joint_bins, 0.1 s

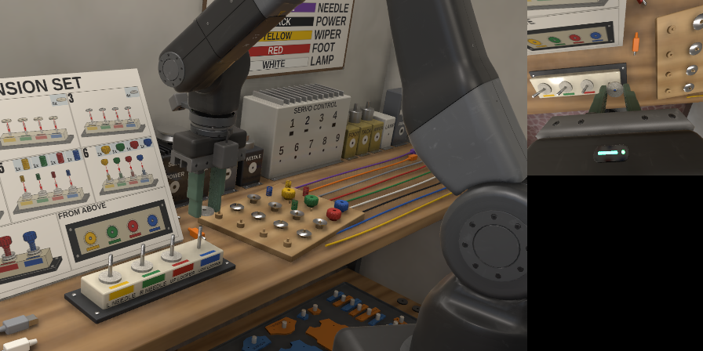R joints -41 38 96 0 45 9, 442 246 99, 0 0 -100, 53 -85 1, 29. Torso joints 462. Base. Camera -448 431 492, 90 -28 -34, -25 -96 11

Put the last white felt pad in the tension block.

126 129 130 128 125 130 38 128 128 128 128
